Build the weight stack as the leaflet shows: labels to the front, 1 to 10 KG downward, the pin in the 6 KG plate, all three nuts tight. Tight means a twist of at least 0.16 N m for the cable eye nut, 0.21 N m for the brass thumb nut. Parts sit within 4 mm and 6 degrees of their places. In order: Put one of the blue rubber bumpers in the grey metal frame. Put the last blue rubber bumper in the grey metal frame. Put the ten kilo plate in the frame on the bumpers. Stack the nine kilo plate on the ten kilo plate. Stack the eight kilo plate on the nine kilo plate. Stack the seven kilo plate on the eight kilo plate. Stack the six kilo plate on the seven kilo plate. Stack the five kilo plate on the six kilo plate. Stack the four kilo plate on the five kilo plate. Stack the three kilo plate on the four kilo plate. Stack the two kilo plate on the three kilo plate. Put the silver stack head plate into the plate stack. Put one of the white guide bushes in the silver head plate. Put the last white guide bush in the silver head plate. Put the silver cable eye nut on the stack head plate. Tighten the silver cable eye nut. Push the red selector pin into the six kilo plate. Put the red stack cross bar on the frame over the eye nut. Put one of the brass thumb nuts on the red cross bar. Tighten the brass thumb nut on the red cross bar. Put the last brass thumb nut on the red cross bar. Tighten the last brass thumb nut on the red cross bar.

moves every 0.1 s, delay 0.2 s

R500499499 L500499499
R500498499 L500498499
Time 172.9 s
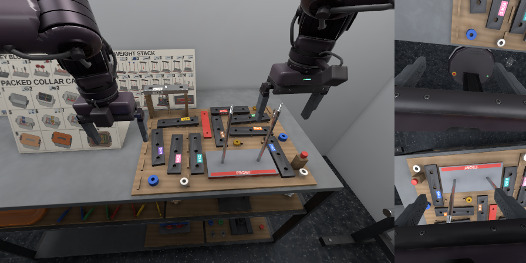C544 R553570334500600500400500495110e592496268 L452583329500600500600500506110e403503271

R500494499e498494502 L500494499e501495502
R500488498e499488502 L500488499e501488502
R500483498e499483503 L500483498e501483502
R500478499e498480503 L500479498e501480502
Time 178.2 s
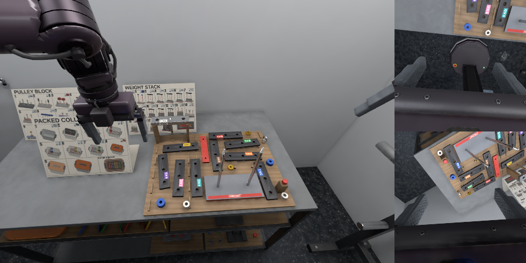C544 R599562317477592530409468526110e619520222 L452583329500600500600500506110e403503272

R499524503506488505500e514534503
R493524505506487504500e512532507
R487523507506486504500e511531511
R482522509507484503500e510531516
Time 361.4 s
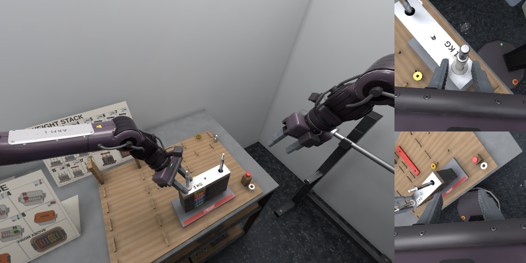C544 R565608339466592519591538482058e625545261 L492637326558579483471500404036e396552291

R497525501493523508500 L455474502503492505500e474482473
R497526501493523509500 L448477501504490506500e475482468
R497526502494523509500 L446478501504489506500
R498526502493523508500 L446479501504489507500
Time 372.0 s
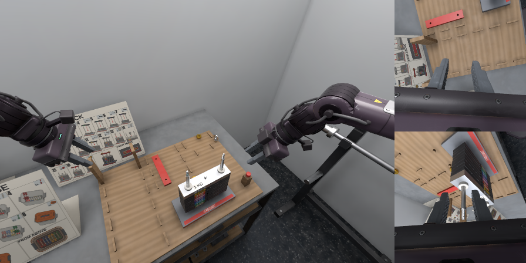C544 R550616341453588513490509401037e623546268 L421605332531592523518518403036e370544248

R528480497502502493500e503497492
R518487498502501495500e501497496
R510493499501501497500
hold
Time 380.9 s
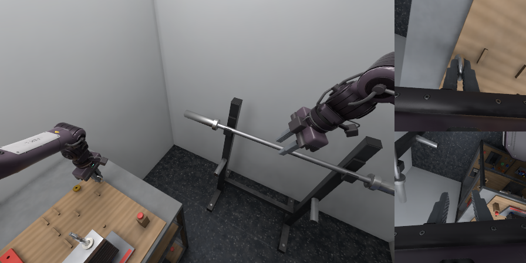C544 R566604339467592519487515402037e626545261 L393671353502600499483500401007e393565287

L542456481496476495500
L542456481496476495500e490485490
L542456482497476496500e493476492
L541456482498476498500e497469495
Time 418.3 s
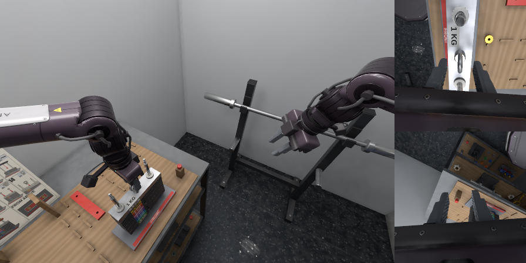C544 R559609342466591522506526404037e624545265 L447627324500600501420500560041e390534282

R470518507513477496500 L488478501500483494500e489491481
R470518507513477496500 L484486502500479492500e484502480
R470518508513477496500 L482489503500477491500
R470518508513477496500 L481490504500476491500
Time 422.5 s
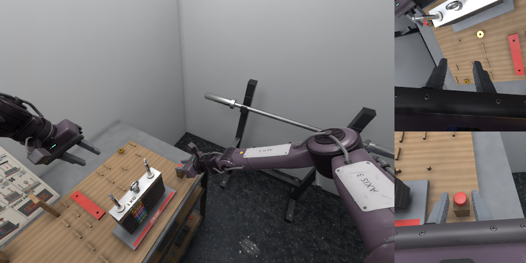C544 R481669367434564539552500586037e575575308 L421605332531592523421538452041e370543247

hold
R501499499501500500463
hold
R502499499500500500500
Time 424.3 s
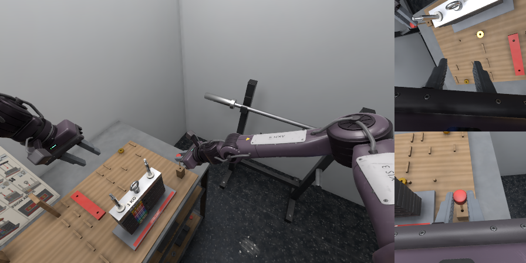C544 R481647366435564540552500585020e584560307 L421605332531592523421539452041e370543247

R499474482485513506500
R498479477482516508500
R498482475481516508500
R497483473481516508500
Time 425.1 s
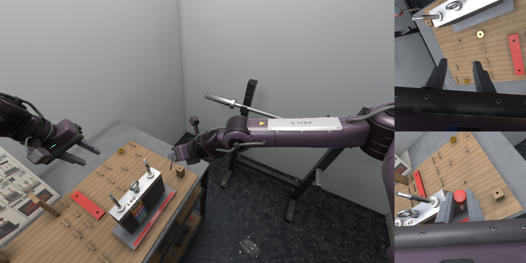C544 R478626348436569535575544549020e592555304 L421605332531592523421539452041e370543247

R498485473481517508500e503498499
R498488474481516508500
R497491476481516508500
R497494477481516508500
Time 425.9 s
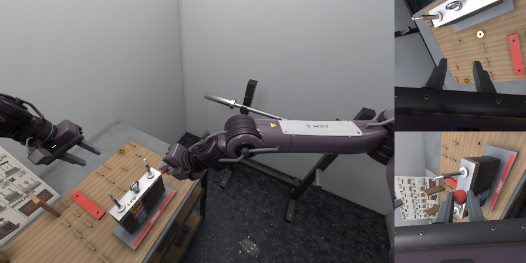C544 R474617327434571526566571474020e595559302 L421605332531592523421539452041e370543247

R499508484481517506500
R499511485481517505500e497511500
R499513487481517505500e497511500
R500516488481518504500e497513500
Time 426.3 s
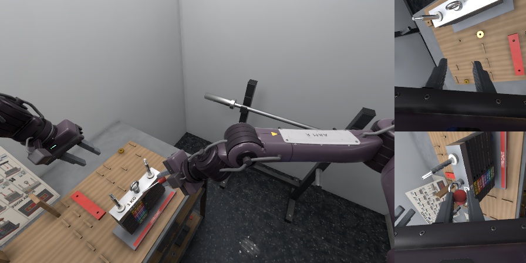C544 R473620320433571522547563439020e594564302 L421605332531592523421539452041e370543247

R500519489481518504500
R500522490481518504500
R501524491481518504500
R501526493482517504500
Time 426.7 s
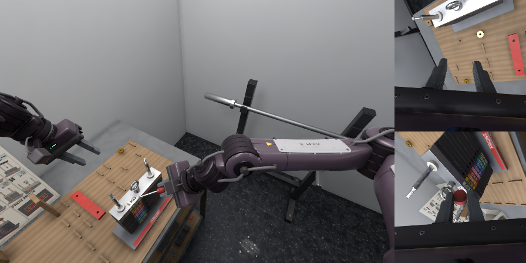C544 R472628315434572519522544413020e594571301 L421605332531592523421539452041e370543247

R500528494482517505500
R500530494481518505500
R501530494481518504500e499519492
R501530495481517504500e498518492
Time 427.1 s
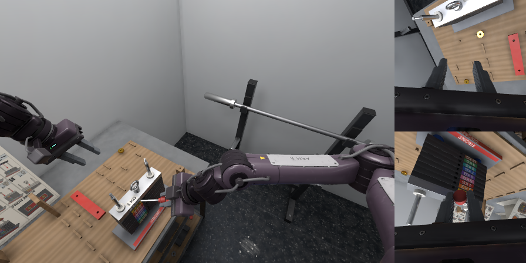C544 R472639312434573517498520402020e594578299 L421605332531592523421539452041e370543248

R501530495481517504500e498519491
R501531495481518504500e498521489
R500529495482517504500e498519489
R500524496486514504500e498515491
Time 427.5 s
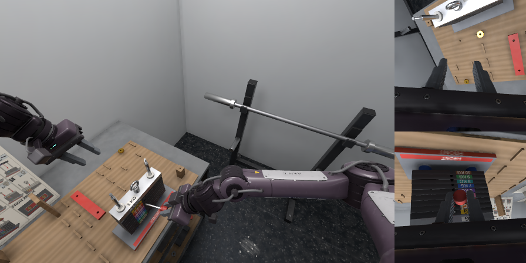C544 R472655310433573513467486407020e593590293 L421605332531592523421539452041e370543248

R501517497490510503500
R501508498494505501500
R501501499
hold
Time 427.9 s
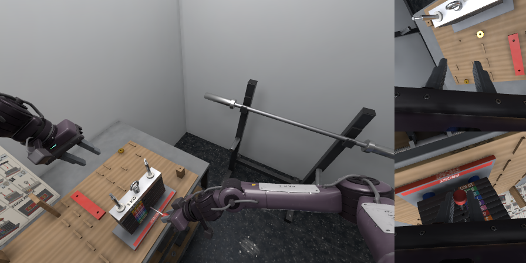C544 R472664309431572511452467419020e592595290 L421605332531592523421539452041e370543248

hold
R501499499
R500498499
R499498500
R498498501
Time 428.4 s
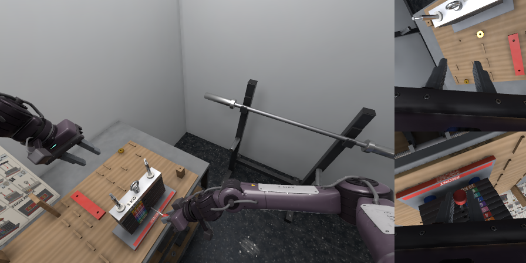C544 R471665309432572511451466420020e592595290 L421605332531592523421539452041e370543248

R497499501
R497499502
R497499502
R497499501
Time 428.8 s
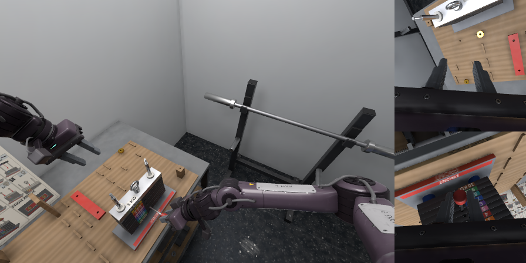C544 R470665310432572511451466420020e591595291 L421605332531592523421539452041e370543248

R498499500
R499499500
R500500501
R499500501
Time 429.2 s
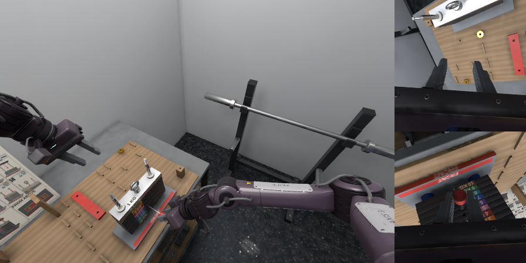C544 R468664311432572511451466420020e589595292 L421605332531592523421539452041e370543248

hold
R499499500
R499499500
R498499501
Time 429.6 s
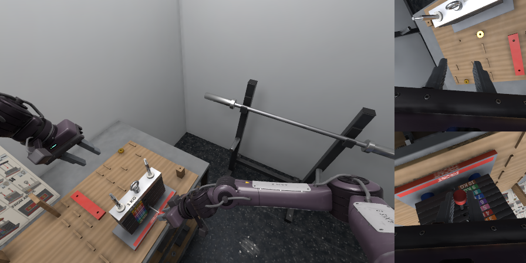C544 R468665311432572511451466420020e589596292 L421605332531592523421539452041e370543248

R496499501
R496499501
R497500502
R496500502
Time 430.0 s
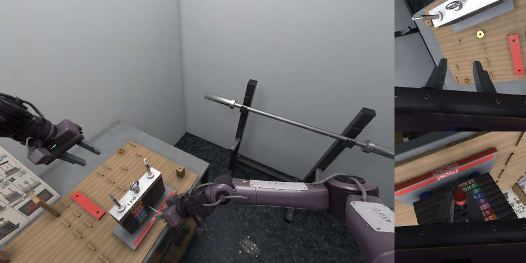C544 R466664312432572511451466420020e587596293 L421605332531592523421539452041e370543248

R496499502
R496499502
R497499502
R497499502
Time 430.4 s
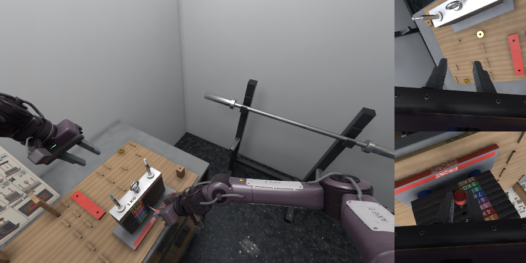C544 R464665314432572511451466420020e584596294 L421605332531592523421539452041e370543248

R496499502
R496499502
R496499502
R496499502
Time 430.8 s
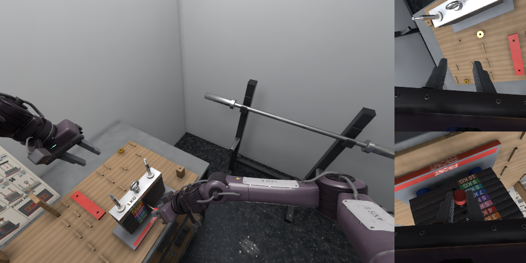C544 R462665315432572511451466420020e582597294 L421605332531592523421539452041e370543247

R496499501
R496499501
R496499501
R496499501
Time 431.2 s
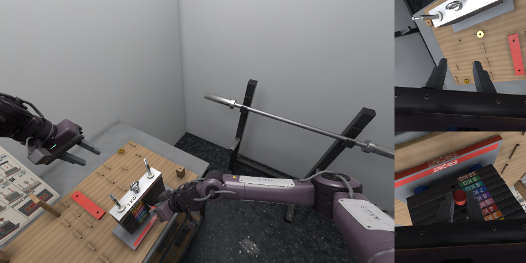C544 R460664316432572511451466420020e580597295 L421605332531592523421539452041e370543247

R496499502
R496499502
R496500502
R496500501
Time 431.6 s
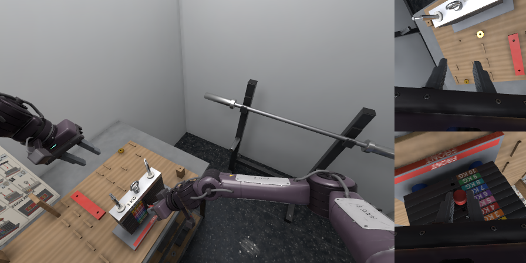C544 R458664317432572511451466420020e578597296 L421605332531592523421539452041e370543247

R496499501
R496499502
R496499502
R495499502
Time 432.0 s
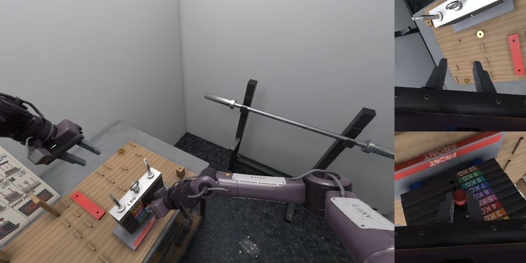C544 R455665319432572511451466420020e576598297 L421605332531592523421539452041e370543247

hold
R500500500500500500500
R500499500
hold
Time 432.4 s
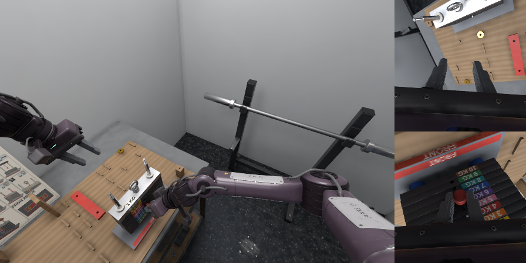C544 R455665319432573510451466420020e575598297 L421605332531592523421538452041e370543248

hold
R499499500501500501500
hold
R501499499500500500500
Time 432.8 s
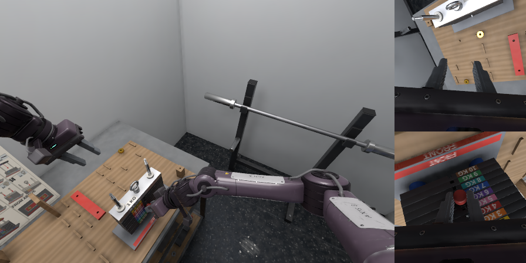C544 R455665319432573511451466420020e575598297 L421605332531592523421538452041e370543248

hold
hold
hold
R501499499500500500514
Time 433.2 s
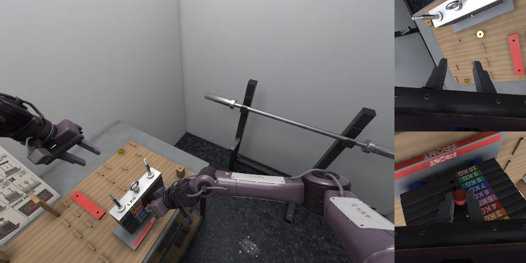C544 R456665319432573511451466420020e576598297 L421605332531592523421539452041e370543247

hold
hold
hold
hold
hold
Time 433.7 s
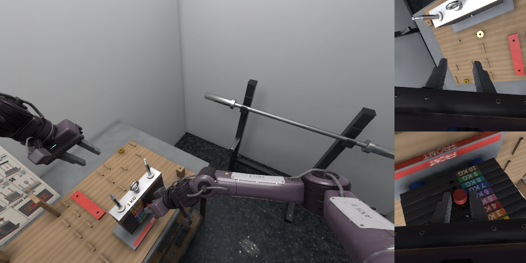C544 R456664319432573510451466420034e576597297 L421605332531592523421539452041e370543247

hold
R509496497501500501500
R519490494 L501500499500500500506
R531484496501500499500 L498506498499499501500
R542478501502499497500 L492516498498497502500
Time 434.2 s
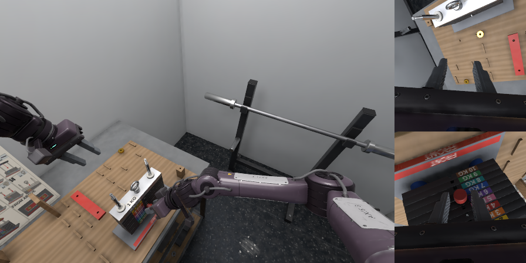C544 R460663317432572511451466419034e581597295 L422605332531592523421539452041e370543247

R549474506502499495500e536474497 L485529499497494503500
R551472510502498494500e535470496 L479539500495492504500
R551472513503498494500e533470493 L474545500494492505500
R552472513503498494500e531470490 L472548499494491505500
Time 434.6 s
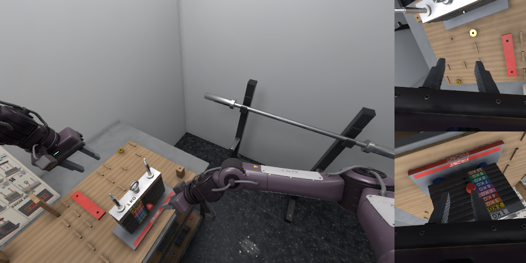C544 R480652320437576512451472418034e596586293 L414617332525595520424532444047e370545249

R552471512502498494500 L473549498494490505500
R553471512502498493500 L473549498495491506500
R553472512503498493500 L473549499495491506500e504511519
R553472512503497494500 L473549499494490505500e505516521
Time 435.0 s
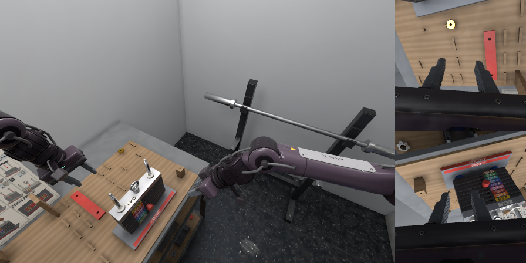C544 R503639325444582514450480415034e610574286 L402640332515598514430521431047e371547255

R552471513502497494500 L473549499494490505500
R553471513502498493500 L472548499494491506500
R553471513503498493500 L474544499495492505500
R553471513503498493500 L478540498496492504500
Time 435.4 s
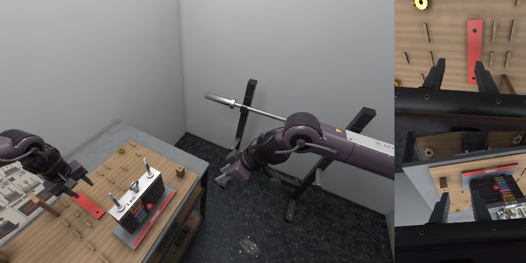C544 R526626330452586516452489413034e620563276 L389662333506600506440508421047e375554265

R553471513502498494500e509484485 L484529498497494504500
R552471512502498494500e507486486 L489519499498496503500
R549473511503498494500e505490489 L494510500
R545475510503499494500e503493492 L499503499500499501500
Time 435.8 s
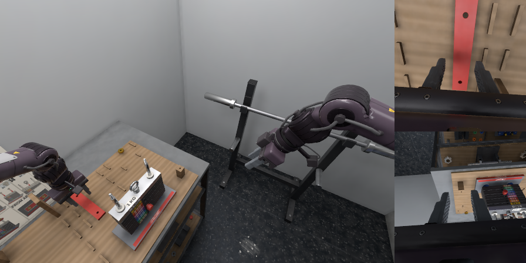C544 R549614336460590518454497411034e624557266 L381677332500600500447500415047e379560273

R535480508502499495500e502494498
R523487505501499497500 L500498499500500500500
R512493503
hold
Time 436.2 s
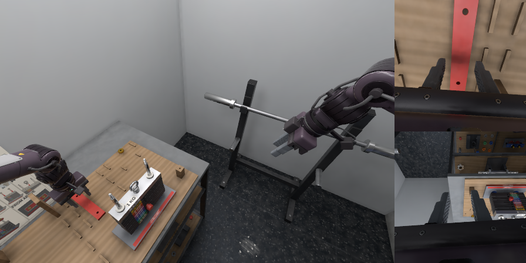C544 R563606339465591520455503411034e626554263 L380678332499600500448500414047e380561274

hold
hold
hold
hold
hold
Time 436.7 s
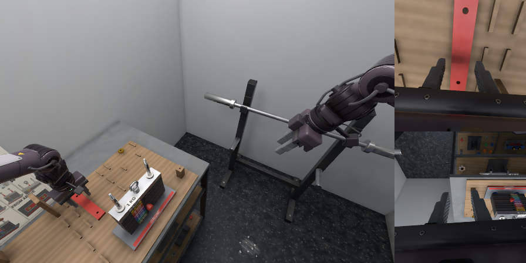C544 R565605340466592520455503411034e626554263 L380677332500600500448500415047e380561273

R499499498
hold
hold
L499508498
L499517498
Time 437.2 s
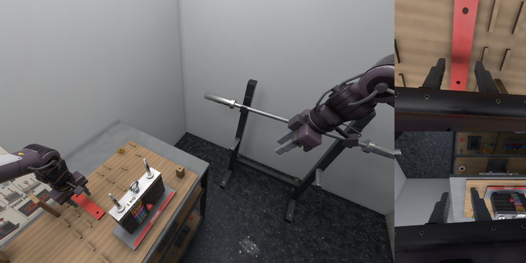C544 R565605340466592520455503411034e626554263 L380677332500600500448500414047e380561273

L500518498
L500514499
L500511499
L500509499500500500460
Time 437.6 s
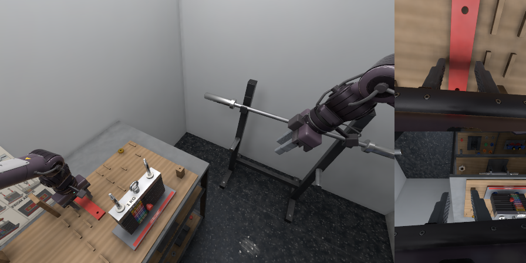C544 R565605340466592520455503411034e626554263 L380684332500600500448500414047e381564275

L500504499500500500460
L501501499500500500460
hold
L500499499501500500460
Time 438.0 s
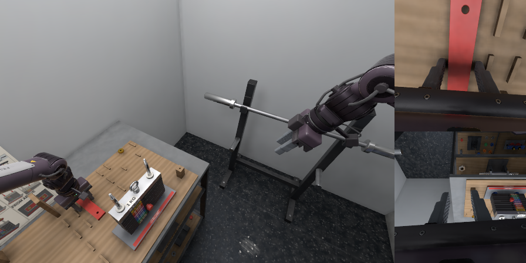C544 R565605340466592520455503411034e626554263 L380688332500600500448499414041e383567277

hold
L500497499
L502488499500501500500
L506477499500503500500
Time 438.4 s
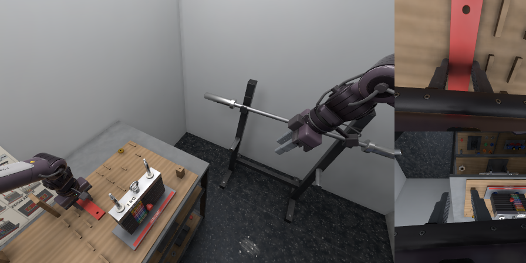C544 R565605340466592520455503411034e626554263 L380687332500600500448500414035e383567276

L515469498501512499500
L524464497501521497500e491484488
L528462497501525496500
R501500499 L530463498501525496500
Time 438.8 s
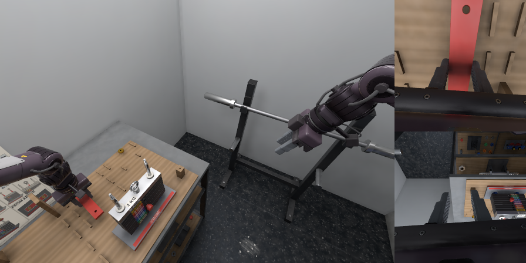C544 R565605339466592520455503411034e626554263 L386675332502600501434502425035e378560271

L530464498502525497500
L530464497502526497500
L530464497501526497500
L530464497501525496500
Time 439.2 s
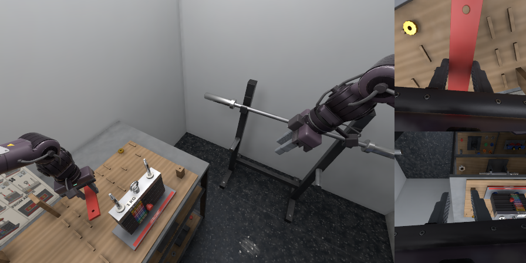C544 R565605340466592520455503411034e626554263 L399659331507600502410508457035e376553267

L530464497501525496500
L530463497501525497500
L530464497501525499500e505483507
L530464497502525501500e509479511
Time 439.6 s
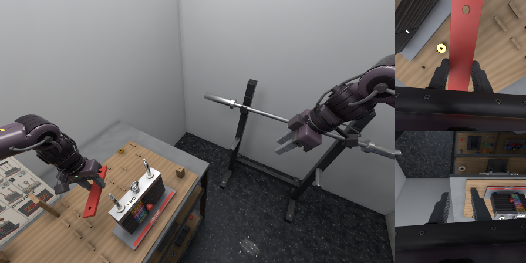C544 R565605340466592520455503411034e626554263 L412643330513599500401513496035e376548266

L529464497502525502500e511478513
L529465497501526503500
L528466497501526503500
L528467497502525503500
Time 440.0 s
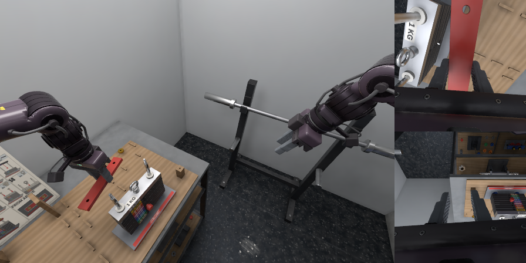C544 R565605340466592520455503411034e626554263 L425628329509600498407509535035e379538270

L529469497502525503500e519474514
L530471497501525502500e524466513
L531474497501524502500e525470513
L531479497502524503500
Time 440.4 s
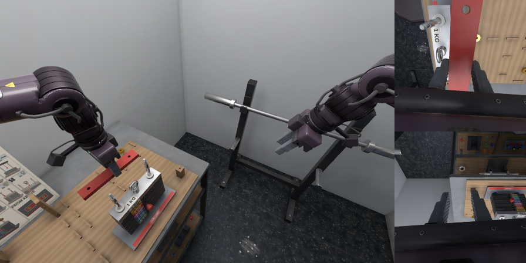C544 R565605340466592520455503411034e626554263 L438614328504600498427504569035e387527275

L526488497502520502500
L519496497501513501500
L509500498500507500500
L502500499500502500500
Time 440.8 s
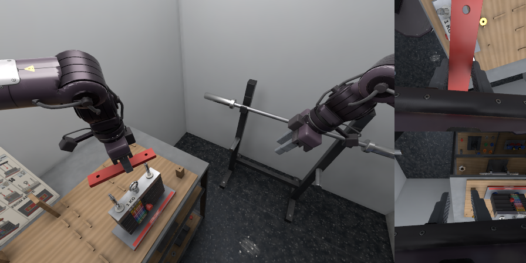C544 R565605340465592520455503411034e625554263 L450608327500600500451500587035e394520280

L499499499
hold
hold
hold
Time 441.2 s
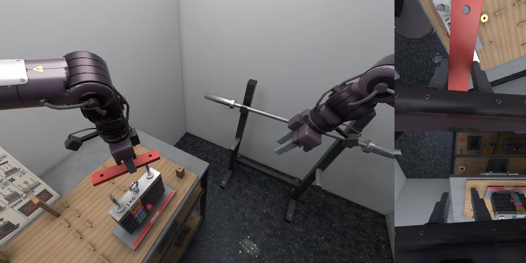C544 R565605340466592520455503411034e625554263 L451609327500600500452500588035e396520280

hold
L498499499
hold
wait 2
B500500501
